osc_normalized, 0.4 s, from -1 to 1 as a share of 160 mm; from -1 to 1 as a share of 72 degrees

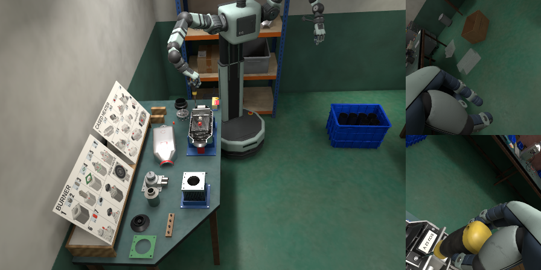R 480 -521 1115, -4 -4 -100, 60 79 -6, 24, tips 12 19 105, 20 57 106, 5 54 105, -8 36 47. L 454 328 1151, -1 1 -100, -95 30 1, 5, tips 13 -26 104, 13 -52 106, 5 -36 63, -9 -34 56. Base. Camera 1854 -951 2060, -70 23 -68, 38 92 -7

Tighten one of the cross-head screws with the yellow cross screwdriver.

[-0.008, 0.000, -0.001, -0.001, -0.002, 0.123, 0.77, 0.000, 0.000, 0.000, 0.000, 0.000, 0.000, 0.000, 0.000, 0.000, 0.000, 0.000, 0.000, -0.001, -0.001, 0.001, 0.000, 0.000, 0.000, 0.87, 0.000, 0.000, 0.000, 0.000, 0.000, 0.000, 0.000, 0.000, 0.000, 0.000, 0.000, 0.000, 0.000, 0.000, 0.000]
